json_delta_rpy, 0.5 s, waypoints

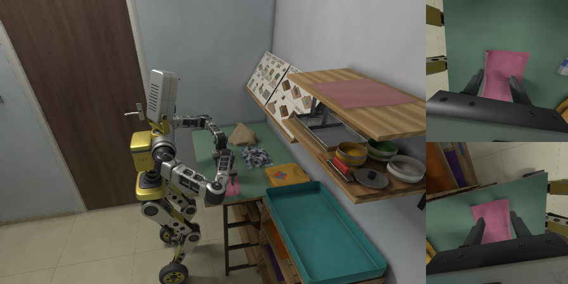R 377 -151 858, 0 -1 -100, -100 1 0, 55. L 381 26 859, 0 -1 -100, 100 -1 0, 55. Base. Camera 158 -1208 1826, 12 84 -53, 98 -17 -5

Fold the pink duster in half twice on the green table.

{"right": {"position": {"x": 23.1, "y": -10.2, "z": 20.6}, "rotation": {"roll": -0.2, "pitch": 0.2, "yaw": 0.0}, "grip": 0.66}, "left": {"position": {"x": 24.7, "y": 28.2, "z": 20.4}, "rotation": {"roll": 0.0, "pitch": 0.0, "yaw": 0.1}, "grip": 0.66}, "base": {"forward": -0.1, "left": -0.1, "turn_left": 0.0}}
